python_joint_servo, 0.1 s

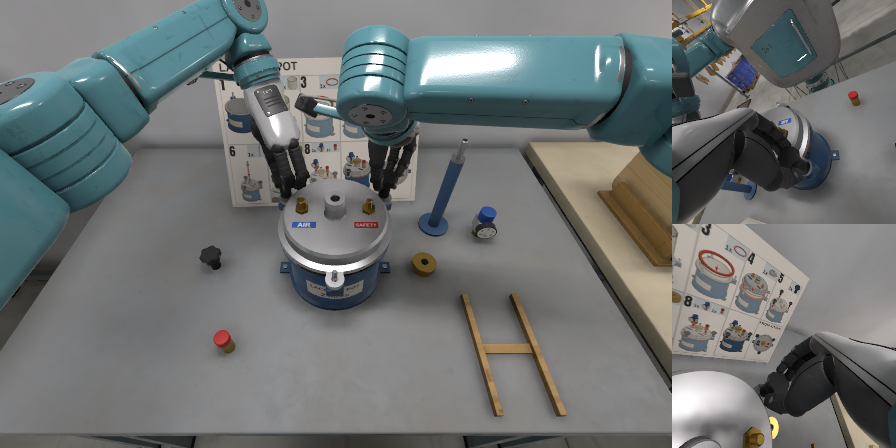R joints 108 18 -95 97 62 -101 112, 559 -83 949, 0 0 -100, 82 -58 0, 32, tips 16 21 124, 21 69 125, 4 68 125. L joints 100 6 -79 35 115 -110 -108, 556 87 947, 0 0 -100, 82 58 0, 32, tips 15 -23 124, 20 -70 125, 4 -70 125. Torso joints 229. Base. Head 0 50. Camera 178 0 1278, 64 0 -77, 0 -100 0
right.servo_j([1.884, 0.307, -1.654, 1.697, 1.080, -1.768, 1.955])
right.gripper.move(0.032)
right.move_thumb(0.016, 0.021, 0.124)
right.move_index(0.021, 0.069, 0.125)
right.move_middle(0.004, 0.068, 0.125)
left.servo_j([1.740, 0.098, -1.376, 0.607, 2.006, -1.914, -1.892])
left.gripper.move(0.032)
left.move_thumb(0.015, -0.023, 0.124)
left.move_index(0.020, -0.070, 0.125)
left.move_middle(0.004, -0.070, 0.125)
torso.move(0.229)
base.move(0.000, 0.000, 0.000)
head.move(-0.002, 0.874)

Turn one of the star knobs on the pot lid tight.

right.servo_j([1.886, 0.379, -1.653, 1.778, 1.041, -1.660, 1.796])
right.gripper.move(0.041)
right.move_thumb(0.015, 0.016, 0.124)
right.move_index(0.021, 0.076, 0.125)
right.move_middle(0.004, 0.077, 0.125)
left.servo_j([1.710, 0.209, -1.337, 0.796, 2.023, -1.786, -1.654])
left.gripper.move(0.042)
left.move_thumb(0.015, -0.015, 0.124)
left.move_index(0.020, -0.077, 0.125)
left.move_middle(0.004, -0.077, 0.125)
